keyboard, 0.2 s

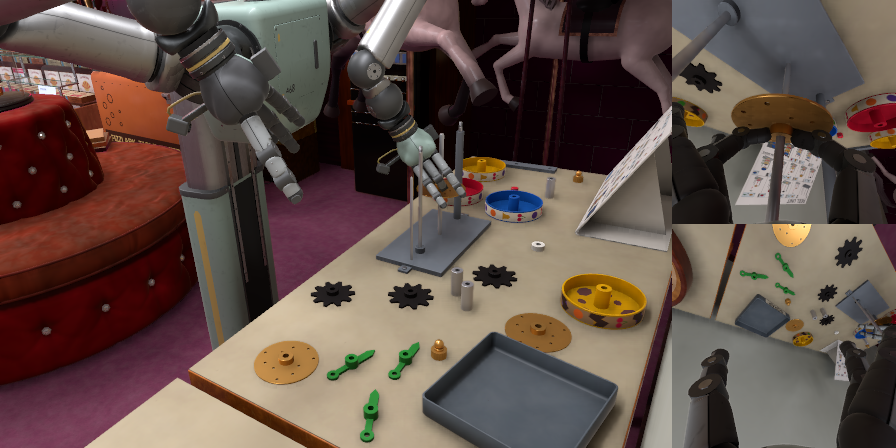R -71 221 645, 49 87 10, -8 -7 99, 126, tips 0 -76 145, 23 103 129, 0 74 147, -23 103 129. L 207 455 1120, 53 85 1, -9 4 99, 19, tips 0 16 128, 23 -103 128, 0 -21 130, -23 -78 145. Base. Camera 1385, -3 43 90, 100 6 0

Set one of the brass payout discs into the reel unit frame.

L> f46 x14
